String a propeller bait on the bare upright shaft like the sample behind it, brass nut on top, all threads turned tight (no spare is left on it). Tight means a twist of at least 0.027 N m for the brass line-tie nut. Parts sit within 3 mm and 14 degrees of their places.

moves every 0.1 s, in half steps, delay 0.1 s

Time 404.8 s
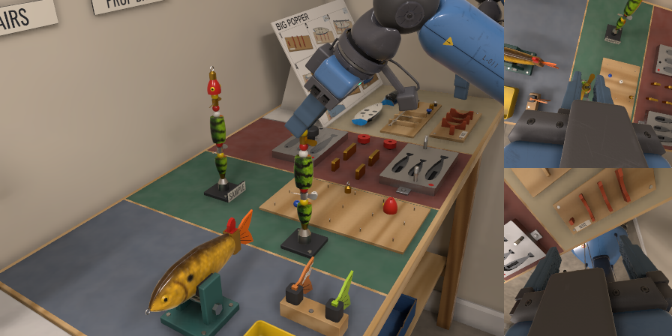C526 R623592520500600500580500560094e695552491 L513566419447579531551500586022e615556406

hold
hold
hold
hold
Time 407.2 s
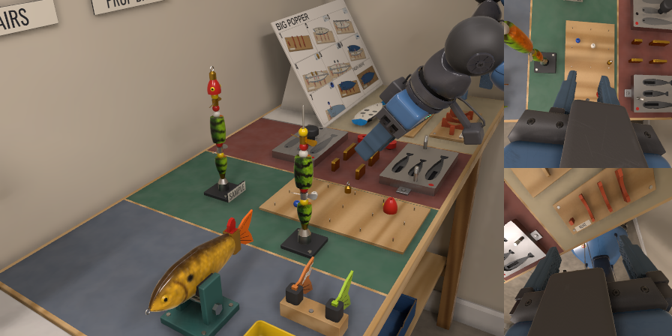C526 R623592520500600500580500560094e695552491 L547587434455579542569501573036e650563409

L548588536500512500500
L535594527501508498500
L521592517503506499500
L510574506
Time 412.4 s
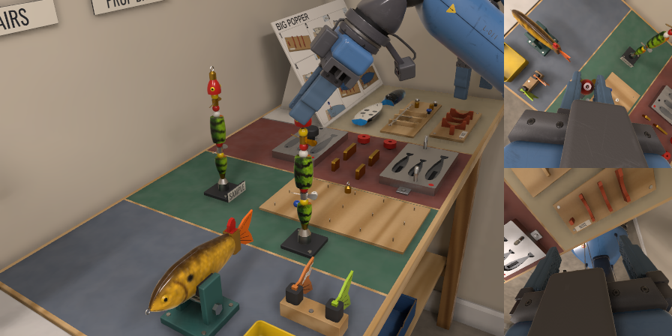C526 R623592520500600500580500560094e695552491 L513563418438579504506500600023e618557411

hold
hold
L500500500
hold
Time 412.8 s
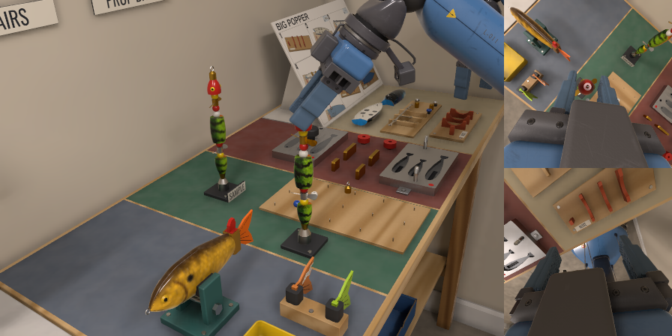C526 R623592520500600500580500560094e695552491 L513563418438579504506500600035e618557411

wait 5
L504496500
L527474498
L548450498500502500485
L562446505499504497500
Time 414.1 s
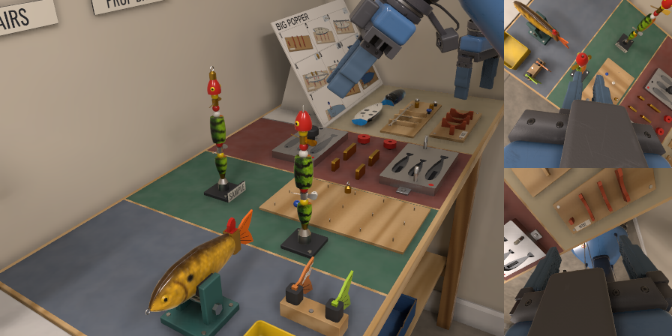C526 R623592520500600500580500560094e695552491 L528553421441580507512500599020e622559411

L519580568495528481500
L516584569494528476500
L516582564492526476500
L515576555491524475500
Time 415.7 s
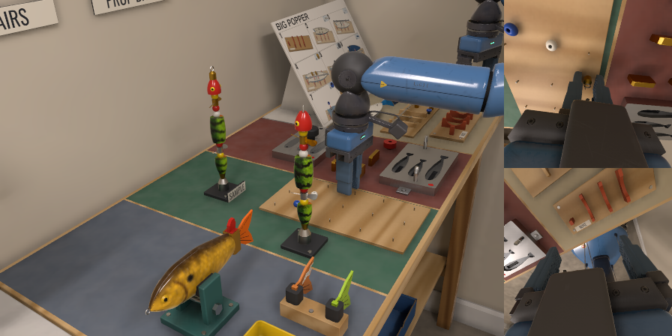C526 R623592520500600500580500560094e695552490 L540617457500600500563500578020e613554425

hold
L500502500500500500487
hold
hold
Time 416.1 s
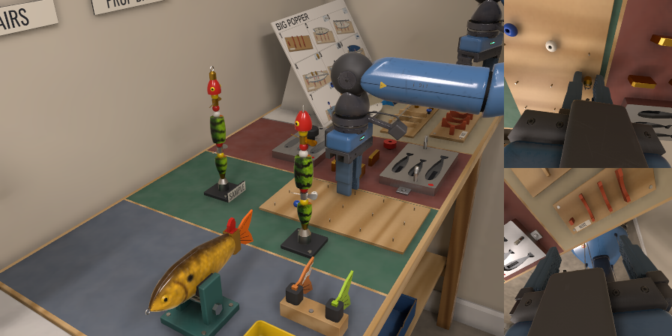C526 R623592520500600500580500560094e695552491 L540617457500600500563500578020e613554425

L500500500
hold
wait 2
L503500499500500500504
hold
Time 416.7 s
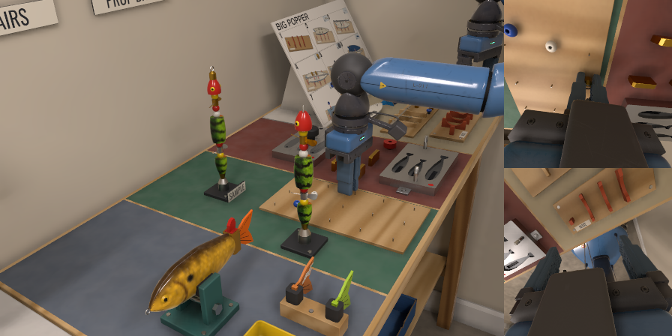C526 R623592520500600500580500560094e695552491 L540617457500600500563500578012e613554425

L500500500
hold
L500484500
L500456500
L500452500
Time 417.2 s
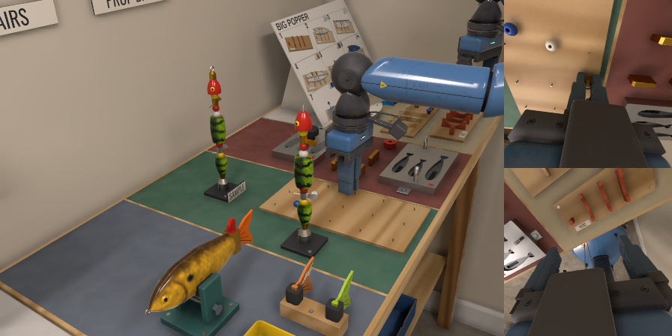C526 R623592520500600500580500560094e695552491 L541615457500600500563500578012e614554425

L503474499
hold
L500500500
hold
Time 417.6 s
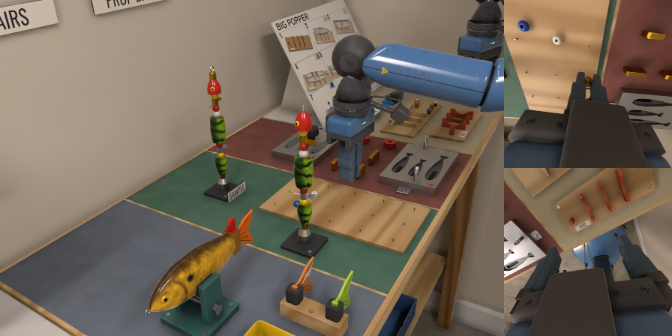C526 R623592520500600500580500560094e695552491 L541610457500600500563500578012e614554425

B496500500
B484500500
B469500500
B455500500
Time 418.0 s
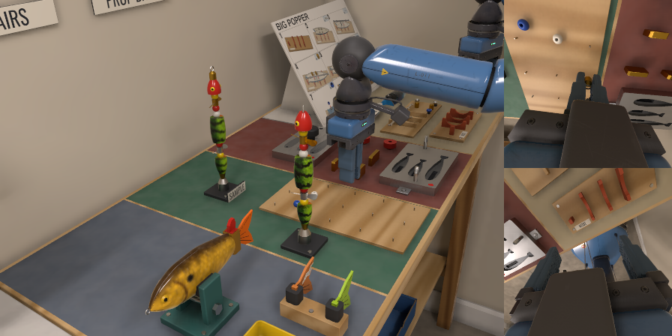C526 R623593519501600499580500560094e696552488 L541611456501600499563500578012e615554423

B448500501
B448500501
B455500500
B467500500
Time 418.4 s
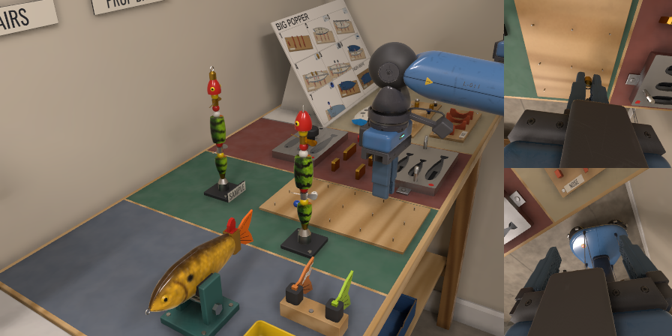C526 R639591497500600500580500560094e712552468 L557609435500600500562500578012e631554402

B484500500
hold
hold
hold
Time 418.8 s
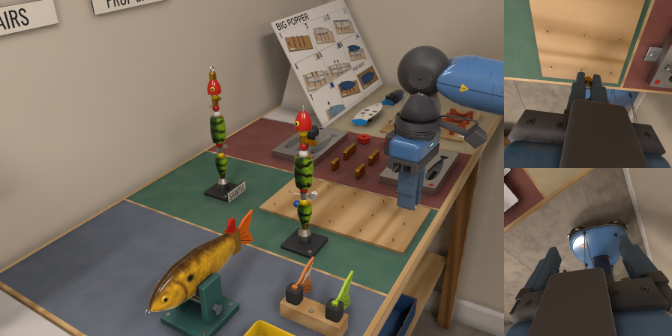C526 R643592493500600500580500560094e714552465 L561610430500600500563500578012e633554399

hold
hold
hold
hold
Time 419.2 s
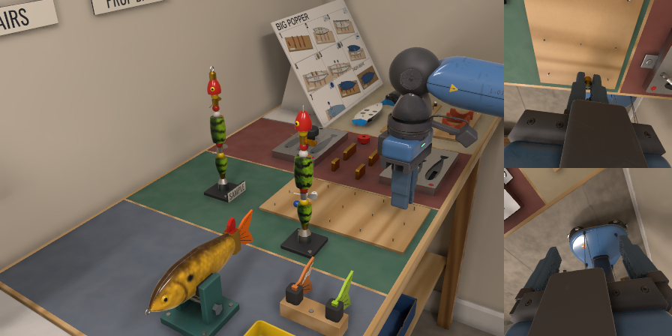C526 R642592494500600500580500560094e714552465 L560610431500600500563500578012e633554399

hold
hold
L497496501501498503500
L488466497508492512500
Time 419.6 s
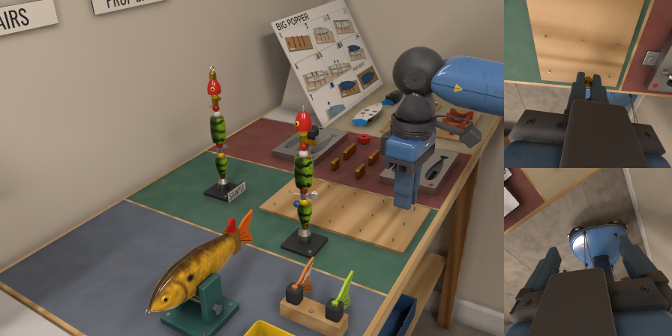C526 R642592494500600500580500560094e714552465 L560610431500600500562500578012e634555398

L476434495514484519500
L465416491514476519500
L456410487509470514500
L449410488505466510500
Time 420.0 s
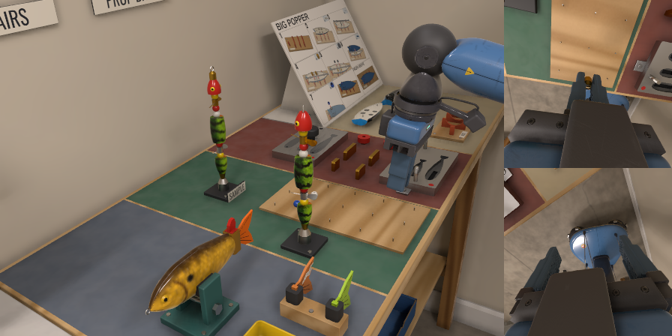C526 R642592493500600500580500560094e714552465 L554595429487599508550500586012e633555397

L445416487502462507500
L445420482500462504500
L445420482501464503500
L445422481500464500500
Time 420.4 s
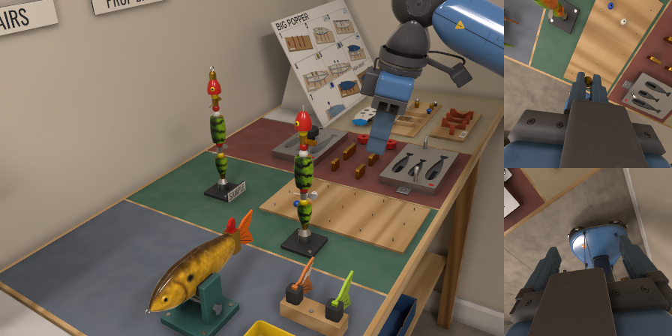C526 R642592494500600500580500560094e714552465 L543579427481598505528500596012e625550398

L445426481499462497500
L445432481500462494500
L443440482499464491500
L441450481501466487500
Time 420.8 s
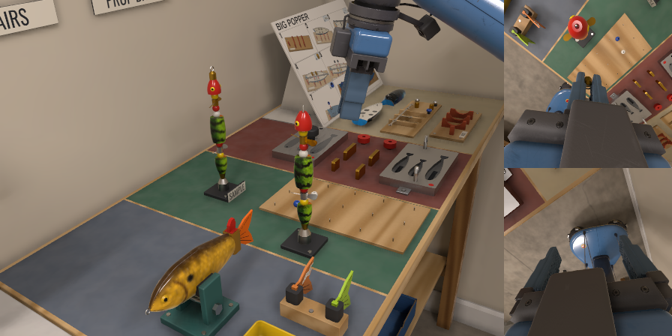C526 R642592494500600500580500560094e714552465 L531563423482598500500500600012e611540401

L441460481502468484500
L446478483505474481500
L456492485505482481500
L476500490504490489500
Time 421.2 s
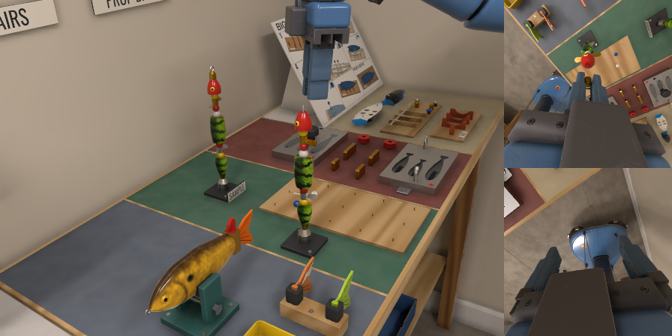C526 R642592494500600500580500560094e714552465 L517555419497600499474500597012e592518401

hold
hold
hold
hold
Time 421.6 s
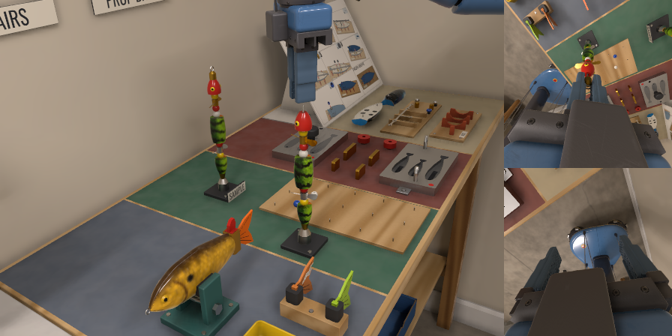C526 R642592494500600500580500560094e714552465 L515555418500600500472500596012e591516400

hold
hold
L501498498
hold
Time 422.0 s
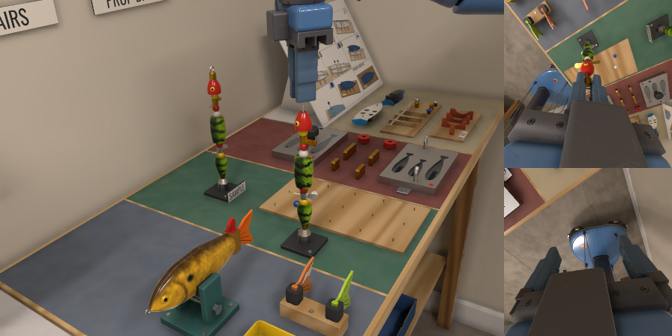C526 R642592494500600500580500560094e714552465 L515555418500600500472500596012e591516400

L502498501
hold
L500502500
L500510500
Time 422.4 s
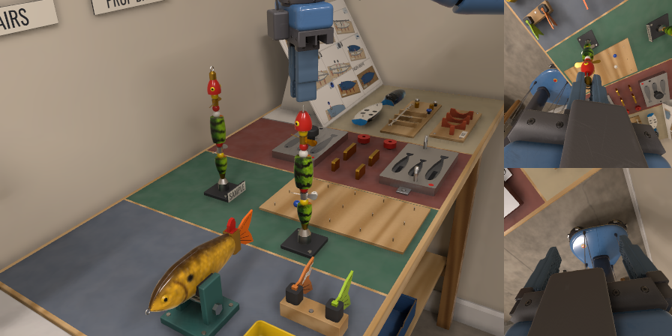C526 R642592494500600500580500560094e714552465 L516555418500600500472500596012e591516400

L501516498
hold
hold
hold
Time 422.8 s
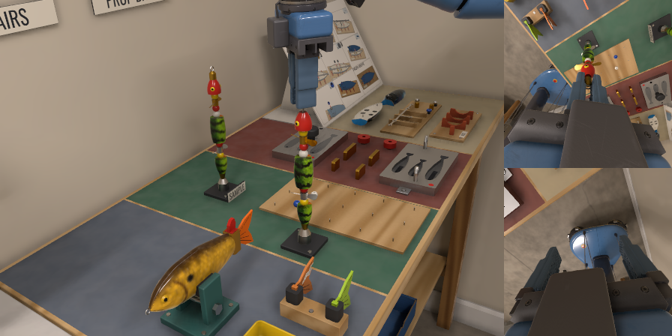C526 R642592494500600500580500560094e714552465 L515557418500600500472500596012e591517400

L500506500
L500510500500506500500
L500506500500542500500
L500502500500580500500
L500500500500596500500
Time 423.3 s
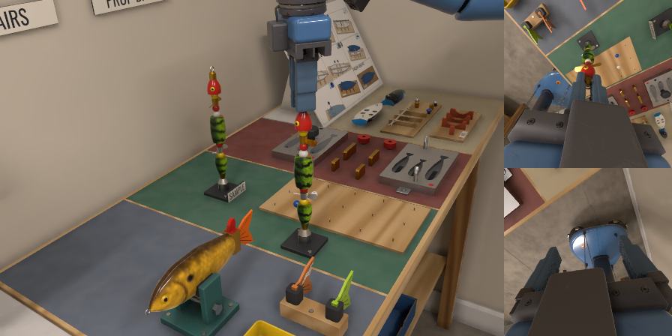C526 R642592494500600500580500560094e714552465 L515558418500600500493500600012e591517400

L500500500500600500500
L500500500500600500500
L500500500500600500500
L500500500500600500500
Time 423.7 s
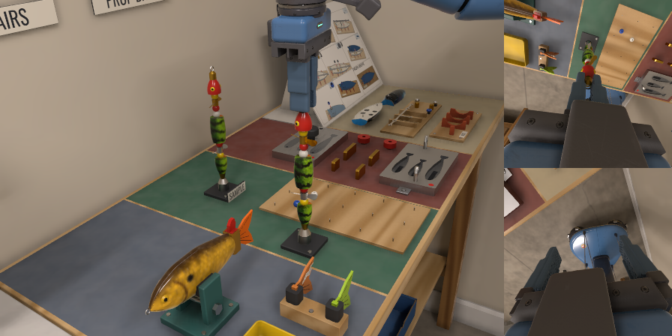C526 R642592494500600500580500560094e714552465 L515558418500600500563500577012e591517400

L500500500500600500500
L500500500500600500500
L500500500500600500500
L500500500500600500500
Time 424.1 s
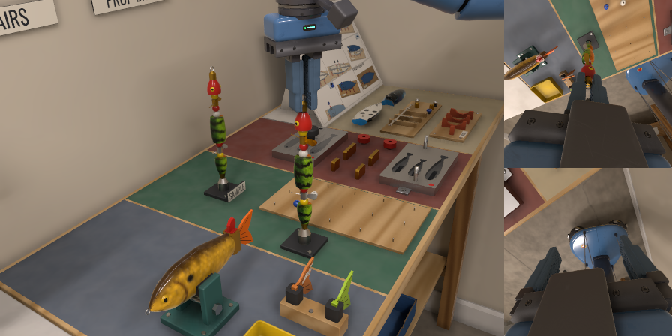C526 R642592494500600500580500560094e714552465 L516558418500600500599500513012e591517400

L500500500500600500500
L500500500500598500500
L500500500500600500500
L500500500500600500500
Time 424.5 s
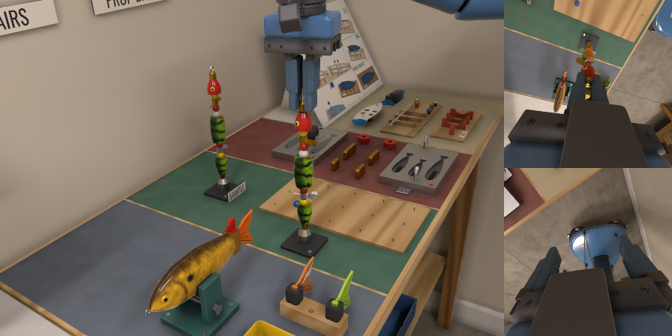C526 R642592494500600500580500560094e714552465 L516558418500600500586500449012e591517400

L500500500500600500500
L500500500500600500500
L500500500500592500510
L500500500500558500509
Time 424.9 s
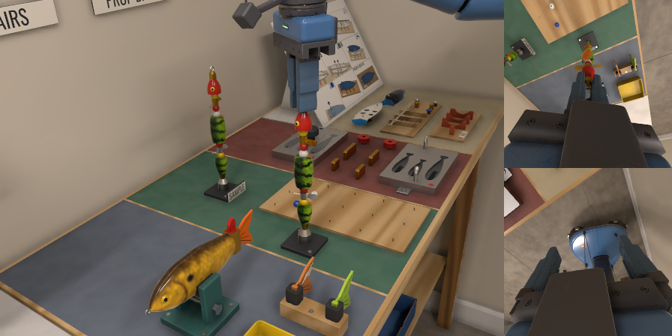C526 R642592494500600500580500560094e714552465 L516558418500600500519500402012e591517400

hold
hold
L500500500500500500500
hold
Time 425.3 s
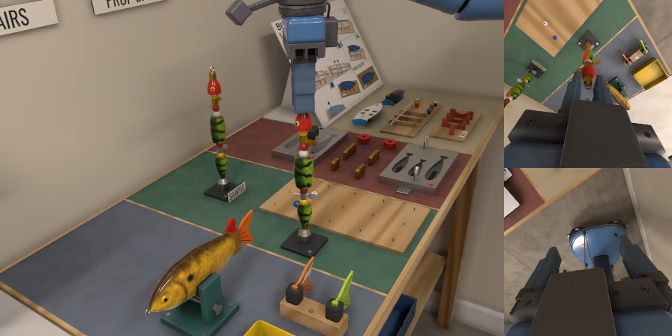C526 R642592494500600500580500560094e714552465 L515559418500600500502500400021e591517400

hold
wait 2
L502498501500454500500
L502498501500406500500
L500500500500390500500
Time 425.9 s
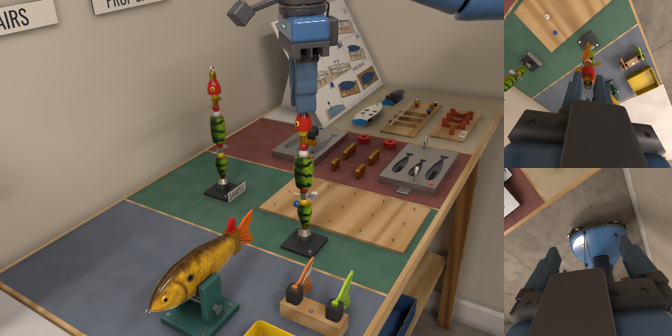C526 R642592494500600500580500560094e714552465 L516558418500600500526500403021e591517400

L500500500500390500500
L500498500500390500500
L500498500500390500500
L500500500500390500500
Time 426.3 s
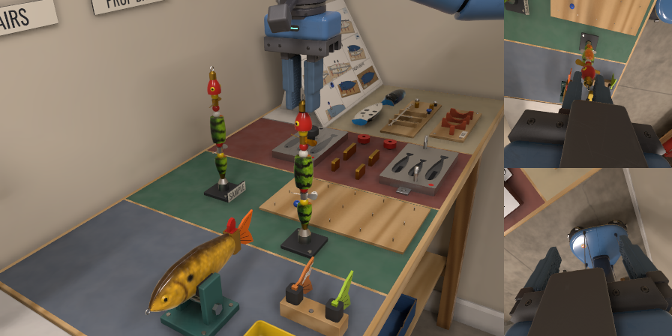C526 R642592494500600500580500560094e714552465 L515558418500600500593500464021e591517400

L501500498500390500500
L503500499500390500500
L502498501500390500500
L500498500500390500500
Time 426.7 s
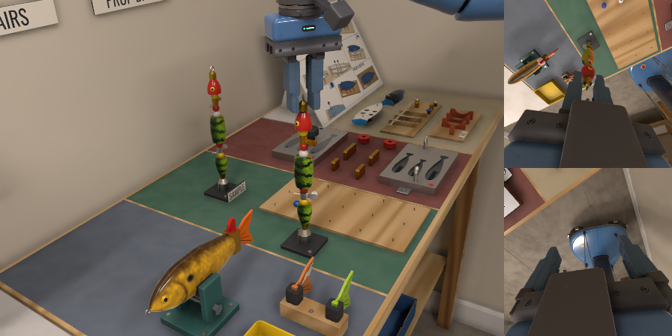C526 R642592494500600500580500560094e714552465 L516558418500600500590500544021e592517400

L500500500500390500500
L500500500500390500500
L500500500500390500500
L500498500500390500500
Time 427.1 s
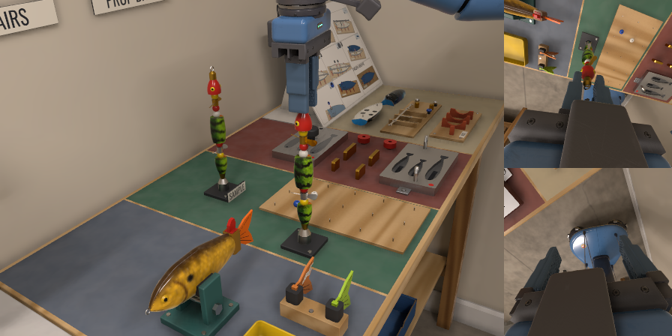C526 R642592494500600500580500560094e714552465 L515559418500600500527500596021e591517400

L503498499500390500500
L503498499500390500500
L500500500500390500500
L500500500500390500500
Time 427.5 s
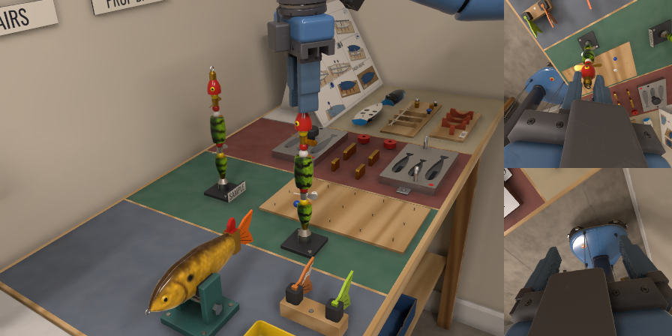C526 R642592494500600500580500560094e714552465 L516558418500600500447500585021e591517400

L500500500500390500500
L500500500500390500500
L500498500500390500500
L500498500499390502500
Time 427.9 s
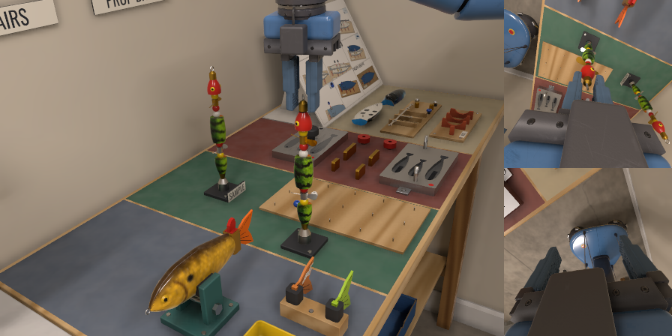C526 R642592494500600500580500560094e714552465 L515559418501600500404501528021e591517400

L500498500499388502500
L502500501500390500500
L503500499500398500500
L501500498500436500500
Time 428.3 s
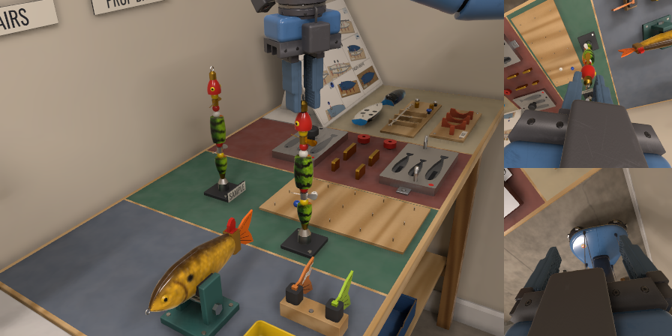C526 R642592494500600500580500560094e714552465 L516558418500600500419500441021e591517400

L500500500500476500500
hold
L500498500500502500487
hold
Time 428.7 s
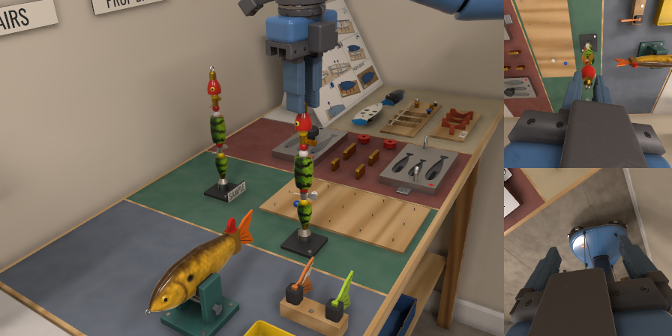C526 R642592494500600500580500560094e714552465 L515559418500600500426500433021e591517400

hold
hold
hold
hold
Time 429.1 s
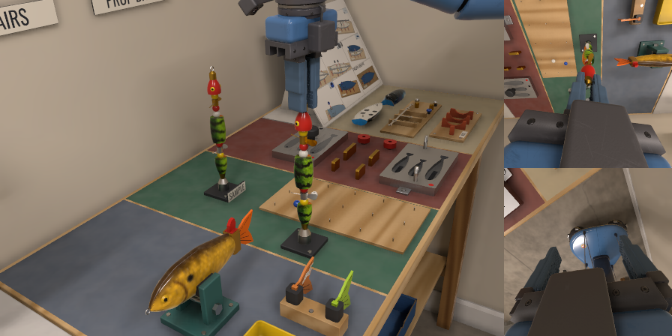C526 R642592494500600500580500560094e714552465 L515558418500600500425500433012e591517400

L502500501500506500500
L502500501500546500496
L502500501500588500500
L500500500500606500500
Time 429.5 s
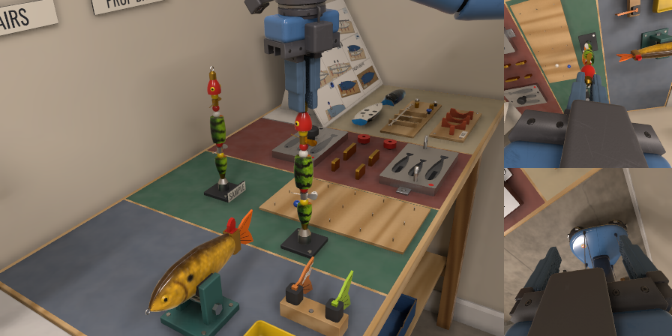C526 R642592494500600500580500560094e714552465 L515558418500600500407500462012e591517400

L500500500500610500500
L500500500500610500500
L500500500500610500500
L500500500500610500500
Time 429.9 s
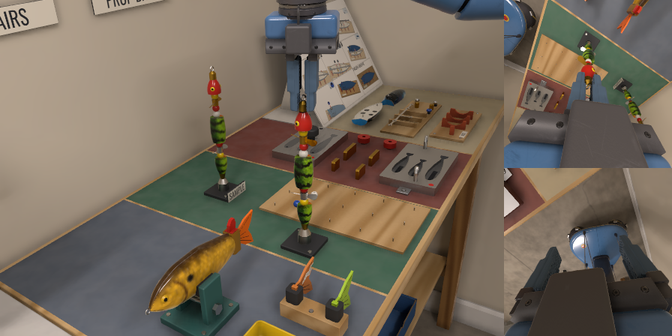C526 R642592494500600500580500560094e714552465 L516558418500600499410500543012e592517400

L500500500500610500500
L500500500500610500500
L500500500500610500500
L500498500501610498500
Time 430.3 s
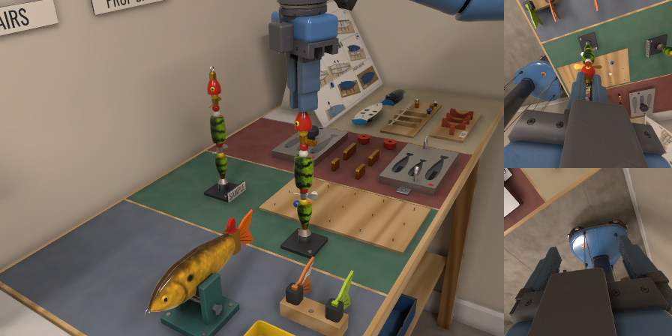C526 R642592494500600500580500560094e714552465 L516558418500600500461500592012e592518400

L500498500501610498500
L500498500500610500500
L499498502499610502500
L499498502500610500500
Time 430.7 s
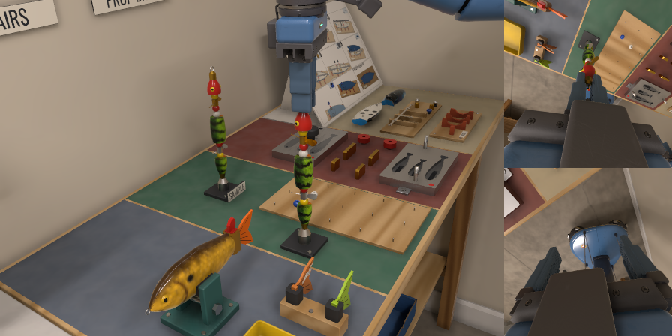C526 R642592494500600500580500560094e714552465 L516559417500600500551500586012e592518400

L499498502500610500500
L499498502500610500500
L499498502500610500500
L499498502502610501500
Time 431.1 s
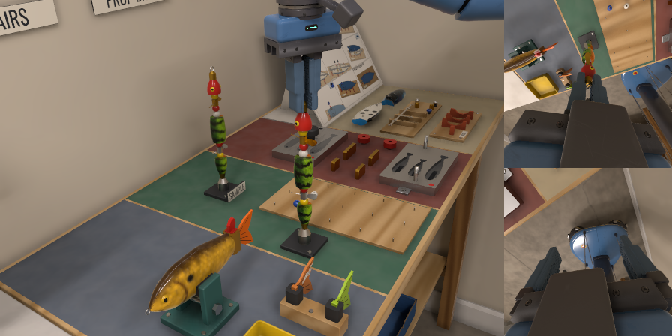C526 R642592494500600500580500560094e714552465 L516559417500600499595500530012e591517400

L499498502502612501500
L501498503500610500500
L501498503500610500500
L501498503500610500500
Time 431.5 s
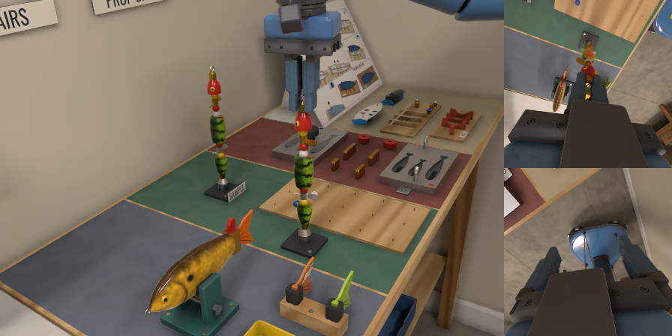C526 R642592494500600500580500560094e714552465 L515559417500600500580500441012e591517400

L501498503500610500500
L502498501500610500500
L502498501500604500510
L502498501500564500509
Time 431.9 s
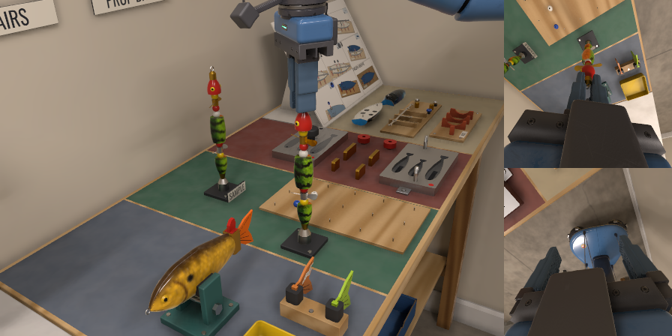C526 R642592494500600500580500560094e714552465 L515559418500600500512500401012e592518400

L502498501500522500500
hold
hold
hold
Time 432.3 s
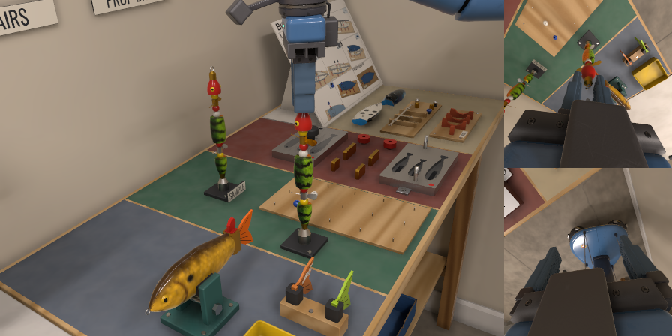C526 R642592494500600500580500560094e714552465 L516558418500600500502500400021e592518400

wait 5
L501498498
hold
hold
L500500500
L500500500500494500500
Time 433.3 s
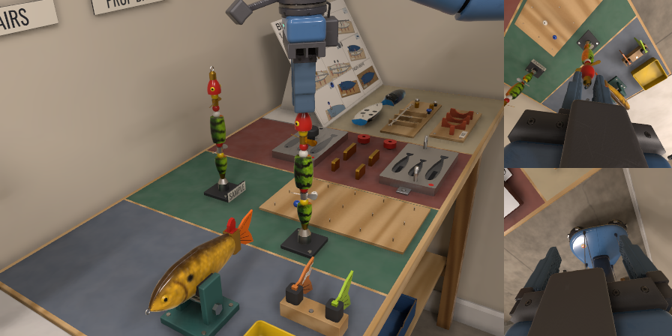C526 R642592494500600500580500560094e714552465 L515558417500600500502500400021e592518400

L500500500500454500500
L500500500500412500500
L502498501500394500500
L502498501500390500500
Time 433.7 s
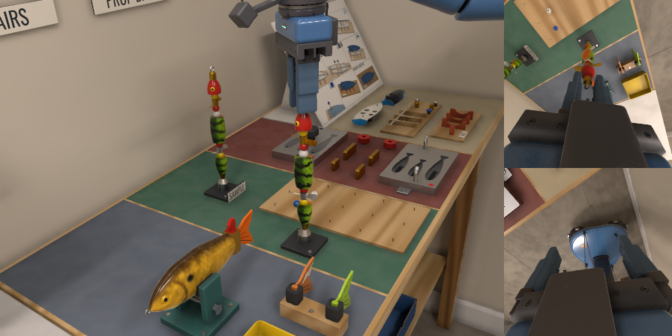C526 R642592494500600500580500560094e714552465 L515559417500600500536500407021e591517400

L500500500500390500500
L501500498500390500500
L501498498500390500500
L500500500500390500500
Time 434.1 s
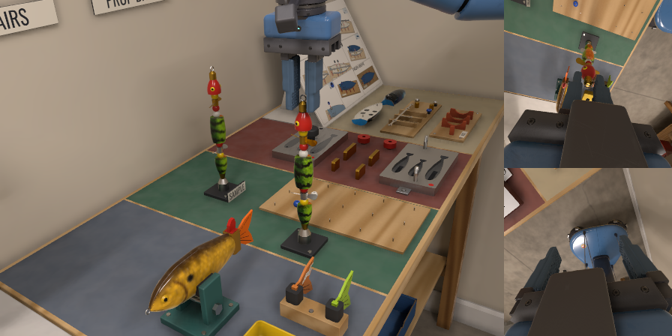C526 R642592494500600500580500560094e714552465 L515558417500600500596500473021e591517400

L500500500500390500500
L502498501500390500500
L502498501500390500500
L500500500500390500500
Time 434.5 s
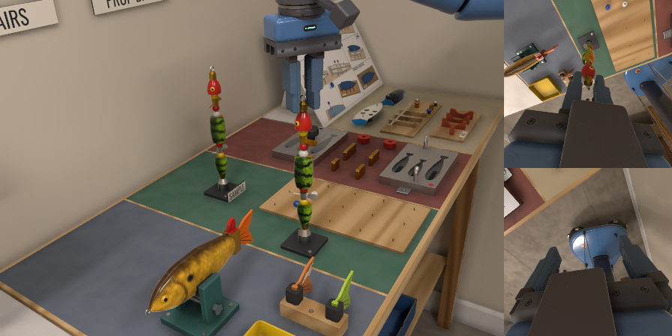C526 R642592494500600500580500560094e714552465 L515558417500600500585500553021e591517400

L500500500500390500500
L501498498500390500500
L501498498500390500500
L500500500500390500500
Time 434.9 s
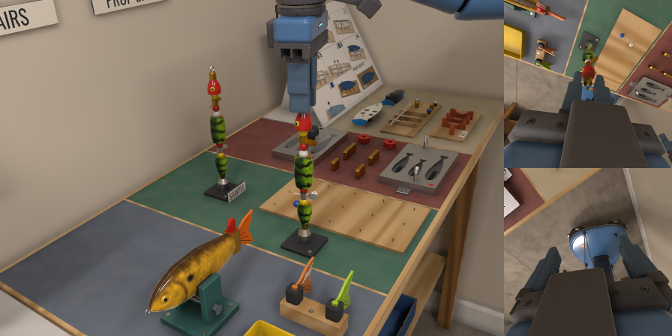C526 R642592494500600500580500560094e714552465 L515558417500600500518500598021e591517400

L500500500500390500500
L502498501499390502500
L502498501499388502500
L500500500500390500500
